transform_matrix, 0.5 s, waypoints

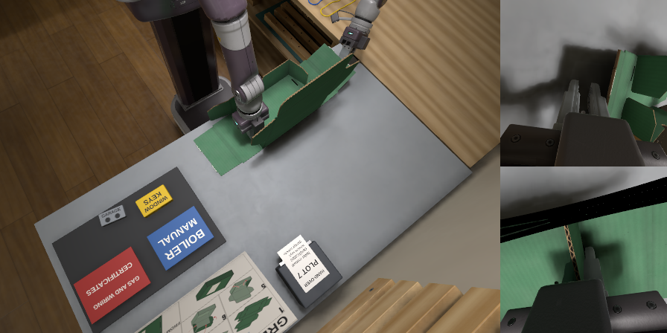R 474 -88 837, 9 5 -99, -2 -100 -5, 7. L 449 297 855, 30 -56 -77, 2 -80 60, 15. Base. Camera 777 -339 1607, -26 22 -94, 58 81 3
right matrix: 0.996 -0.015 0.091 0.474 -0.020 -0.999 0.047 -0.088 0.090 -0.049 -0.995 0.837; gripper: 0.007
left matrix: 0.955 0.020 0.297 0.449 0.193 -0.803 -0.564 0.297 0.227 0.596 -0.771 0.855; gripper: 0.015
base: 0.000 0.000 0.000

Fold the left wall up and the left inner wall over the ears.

right matrix: 0.996 -0.015 0.093 0.474 -0.015 -1.000 0.008 -0.087 0.093 -0.010 -0.996 0.828; gripper: 0.005
left matrix: 0.955 0.020 0.296 0.451 0.192 -0.802 -0.565 0.222 0.226 0.596 -0.770 0.917; gripper: 0.058
